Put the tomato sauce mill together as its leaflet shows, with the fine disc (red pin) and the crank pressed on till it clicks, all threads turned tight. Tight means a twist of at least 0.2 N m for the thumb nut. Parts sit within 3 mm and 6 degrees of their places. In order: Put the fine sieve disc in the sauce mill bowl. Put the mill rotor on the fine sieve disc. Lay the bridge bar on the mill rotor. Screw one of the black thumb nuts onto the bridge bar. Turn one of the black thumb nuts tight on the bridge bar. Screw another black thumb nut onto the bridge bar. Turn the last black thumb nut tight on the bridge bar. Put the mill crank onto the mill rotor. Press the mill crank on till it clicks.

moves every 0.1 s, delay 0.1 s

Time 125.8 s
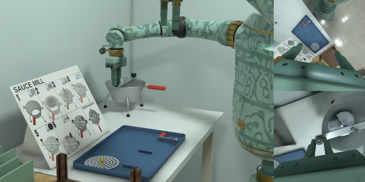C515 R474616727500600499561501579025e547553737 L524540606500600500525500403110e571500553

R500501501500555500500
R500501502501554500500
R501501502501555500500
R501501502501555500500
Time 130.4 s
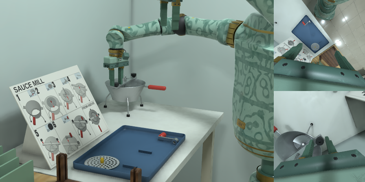C515 R474616727500600499433499426038e546550736 L524540606500600500525500403110e571500553

R501500500500500500500
hold
R501499500500504500462
R500499500500524500500
R500500500500544500500
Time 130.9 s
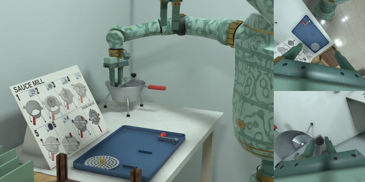C515 R474617727500600499422499437025e546550736 L524540606500600500525500403110e571500553

R500499500500552500500
R500499500500555500500
R500500500500555500500
R500499500500554500500
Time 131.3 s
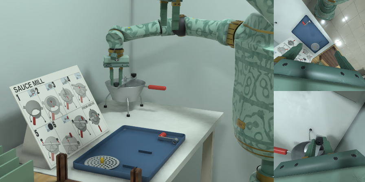C515 R474617727499600499400500503025e546551737 L524540606500600500525500403110e571500553

R501499500500554500500
R501500500500555500500
R501499500500555500500
R501499500500555499500e499499499
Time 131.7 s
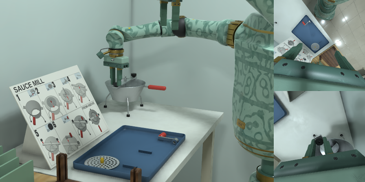C515 R474617727499600499435501576025e547553737 L524540606500600500525500403110e571500553

R501499500500555499500
R501500500500554500500
R501500500500546500500
R501499500500539500500
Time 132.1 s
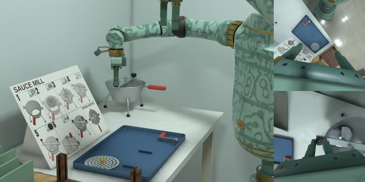C515 R474617727499600499510501599025e547553737 L524539606500600500525500403110e571500553

R501499500500498500500
hold
hold
hold
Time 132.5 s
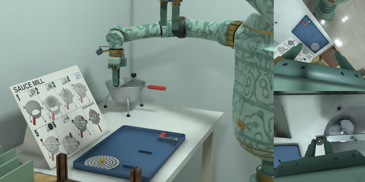C515 R474617727499600499517502599025e547553737 L524540606500600500525500403110e571500553

hold
R500500500500520500500
R500500500500537500500
R500500500500528500500
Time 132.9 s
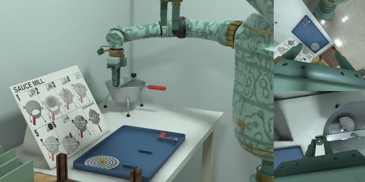C515 R474617727499600499542502591025e547553737 L524539606500600500525500403110e571500553

R501500500500511500500
hold
hold
R501500500500501500516
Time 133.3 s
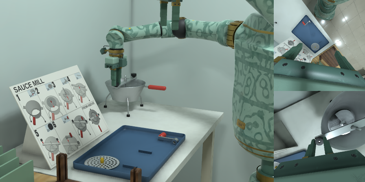C515 R474617727499600499550502587028e547553737 L524540606500600500525500403110e571500553

hold
R500500500
hold
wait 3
R500492500500500500496
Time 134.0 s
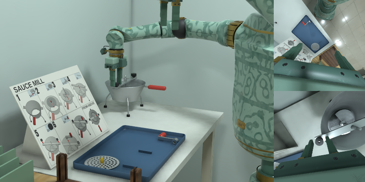C515 R474617727499600499551502586041e547554737 L524540606500600500525500403110e571500553

R501486499500499500500
R505486497501494502500
R510489493502488504500
R518494485502483505500
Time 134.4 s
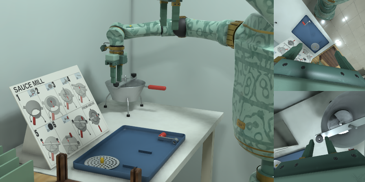C515 R476612726496600500542502591037e550552740 L524540606500600500525500403110e571500553

R527499477502480506500
R533504470502479507500
R535508465501477507500
R535510462500475507500
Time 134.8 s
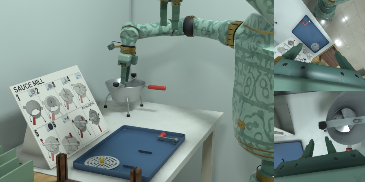C515 R488612716486599501516501599037e562553748 L524540606500600500525500403110e571500554

R533512460500475508500
R532513458499474508500
R530513457498473508500
R528514455497473508500
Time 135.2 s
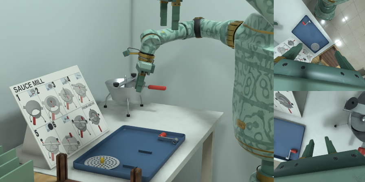C515 R504618696473596492472500596037e570555751 L524540606500600500525500403110e571500554

R527514453496473508500
R525515452495473507500
R523515452494474506500
R521517451494475506500
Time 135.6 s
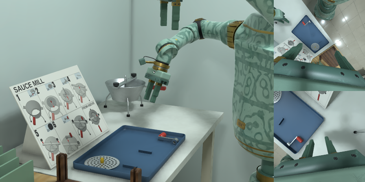C515 R514624678469592477440500580037e568557751 L524539606500600500525500403110e571500554

R519518452494476506500e477505489
R517518456493477505500
R513517464494480504500
R509517476495484502500
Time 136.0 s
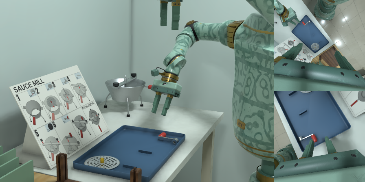C515 R522633657473587458415499552037e559560745 L524540606500600500525500403110e571500554

R505515487496487501500
R503512494497493501500
R501508498
R500504500
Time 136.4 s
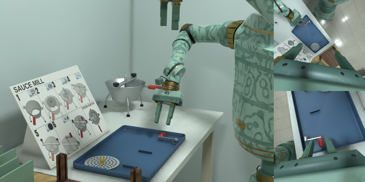C515 R524638654478584451409500542037e556562744 L524540606500600500525500403110e571500554

R500502500
R500501500
hold
hold
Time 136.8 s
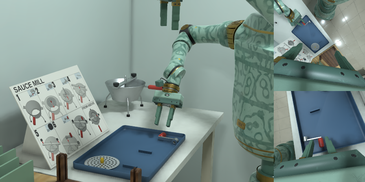C515 R523639654478584451409500542037e556562744 L524540606500600500525500403110e571500553

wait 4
R500500500
hold
hold
R501508500
R501517501501499500500
R501521501
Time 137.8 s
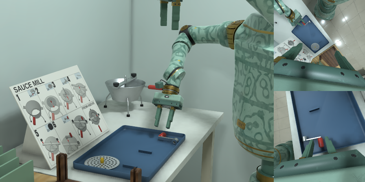C515 R523642654478585451409500541037e555563743 L524539606500600500525500403110e571500553

R501521501500500500500
R501515501
R501509500
R500505500
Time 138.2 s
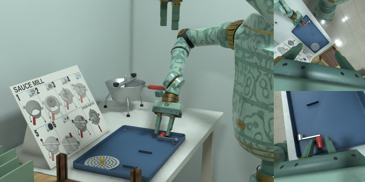C515 R524650654478584451409500541037e554567741 L524539606500600500525500403110e571500553

R500502500
R500500500
hold
R500500500500500500463
hold
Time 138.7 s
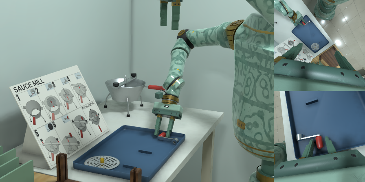C515 R523650654478584451409500541032e554567741 L524540606500600500525500403110e571500553

hold
hold
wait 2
R501492500
R501484500501500500500
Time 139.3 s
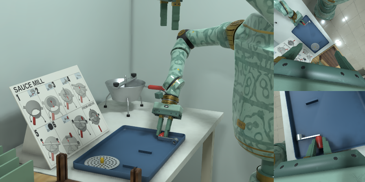C515 R523649654478584451409500541021e554566741 L524540606500600500525500403110e571501553

R499473502505498498500e499484502
R498464506509496496500e497478501
R495461514513495494500e498478501
R491461522515494493500e499478501
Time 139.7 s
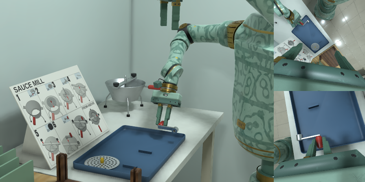C515 R522635658484591462407499537021e554558743 L524540606500600500525500403110e571501553

R488464529516493493500
R484468533516493494500
R481471537516493494500
R480475539517494495500
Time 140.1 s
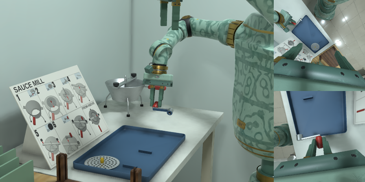C515 R514619674496599485403500526021e554551743 L524540606500600500525500403110e571500553

R479478541517494495500
R478479542517494496500
R477481543518494496500e492484491
R476483544518493497500e491481490
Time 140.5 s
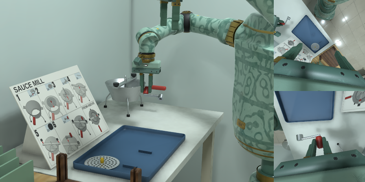C515 R506612690501600507402500518021e552545741 L524539606500600500525500403110e571500553

R475484545518493497500e491482490
R475485544518494498500e491487490
R474485545518494499500e492493492
R475485545518494499500
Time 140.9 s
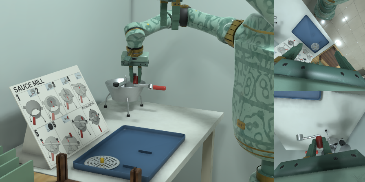C515 R494605709502595532400500508021e548540737 L524540606500600500525500403110e571501554

R474486545518493499500
R474486546518493499500
R474486545518494500500
R474486545518494501500
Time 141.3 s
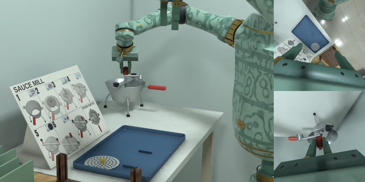C515 R483600728499583555400500499021e545536733 L524540606500600500525500403110e571500553

R473488545518493501500
R475490542517493501500
R478493536517493502500
R482496529517493502500
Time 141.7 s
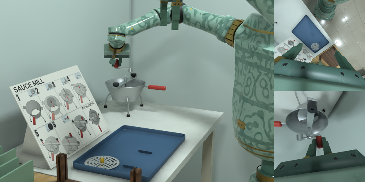C515 R471596746492567574401499489021e541537729 L524540606500600500525500403110e571500553

R489502518515494502500
R494506509511495502500
R498507503506497501500
R500505501
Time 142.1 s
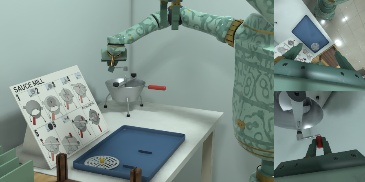C515 R468598751485554583402499483021e539539727 L524540606500600500525500403110e571500553

R501503500
R501501500
hold
hold
hold
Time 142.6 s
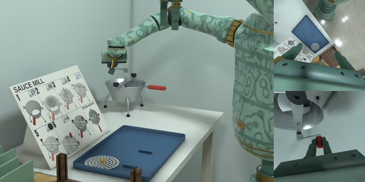C515 R468599751485554583402499482021e539540727 L524540606500600500525500403110e571500553

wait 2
R500501500
R500503500
R500504500
R500504500500501500500
R500504499
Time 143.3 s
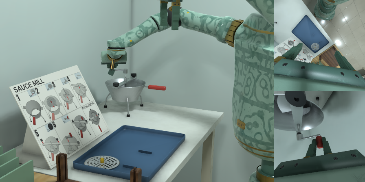C515 R468601751485554583402499483021e538541727 L524540606500600500525500403110e571500553

R500504499
R500504500
R501504500
R501504500500500501500
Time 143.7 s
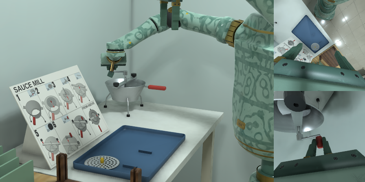C515 R467603751486554583401499483021e538542726 L524540606500600500525500403110e571500553

R501504500
R501504500
R500504500
R500504500
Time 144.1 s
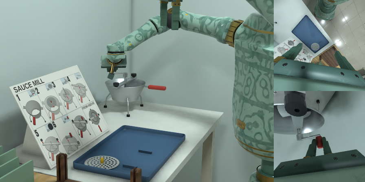C515 R468605751485554583401499483021e537543726 L524540606500600500525500403110e571500553

hold
hold
hold
R500500500500500500500
hold
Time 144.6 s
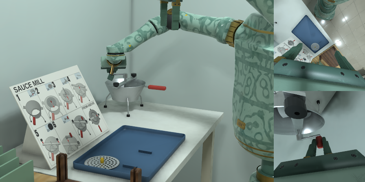C515 R467606751486554583401499483021e537543725 L524540606500600500525500403110e571500553

hold
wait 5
R500499500500500500540
R500500500500500500540
R501500500500500500540
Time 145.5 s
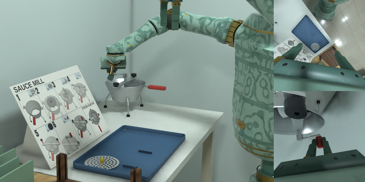C515 R467606751486553583401500483048e537543725 L524540606500600500525500403110e571500553

R501499500500500500540
R500499500500500500540
R500499500500500500516
hold
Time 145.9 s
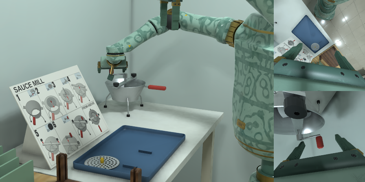C515 R467606751486554583401500483110e537543725 L524540606500600500525500403110e571500553

hold
hold
R502500501
R504502502499500501500
R504503502
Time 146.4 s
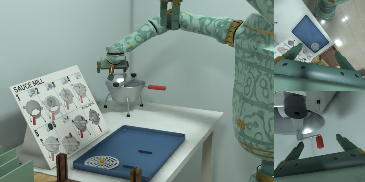C515 R468606752486554583401499483110e537543726 L524540606500600500525500403110e571500553

R502503502
R501504501
R500506500
R500507500
